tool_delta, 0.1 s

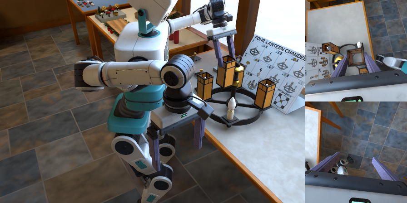R 40 557 519, 0 100 0, -85 0 -53, 128. L 312 612 1123, 19 91 -38, -89 0 -46, 57. Base. Camera 1701, -3 59 81, 100 5 0

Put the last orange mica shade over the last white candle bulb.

L507502503500500500490 B500500500
